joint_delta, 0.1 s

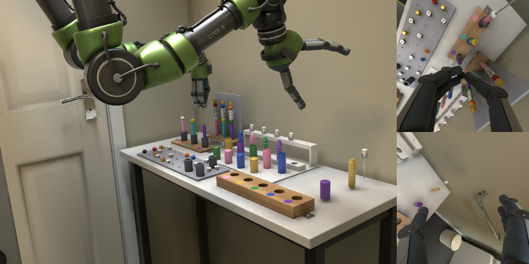R joints 16 2 118 9 -104 13, 578 -348 300, 78 -24 -58, 47 -39 79, 126, tips 0 -75 146, 12 74 147, -12 74 147. L joints -4 20 78 -25 -63 -143, 658 227 172, 4 3 -100, 87 49 4, 4, tips 0 11 146, 12 -10 146, -12 -11 147. Torso joints 779. Base. Camera -174 -952 416, 55 80 -24, 81 -58 -7

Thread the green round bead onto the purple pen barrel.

Ri500500500m500500500 L497493461484545528496t500495498i500503499m500503499 B500500500
